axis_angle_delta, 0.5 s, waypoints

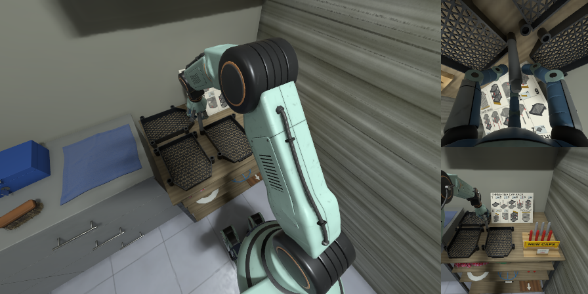R 616 60 153, 28 -9 -96, 86 47 21, 28, tips 0 -22 147, 20 12 147, -18 10 146. Base. Camera 41 182 691, 53 -22 -82, -39 -92 0

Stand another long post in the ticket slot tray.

position: 0.0 0.0 2.3; gripper: 3.4; thumb: 0.0 -0.4 0.0; index: 0.2 0.1 0.0; middle: -0.4 0.2 0.1
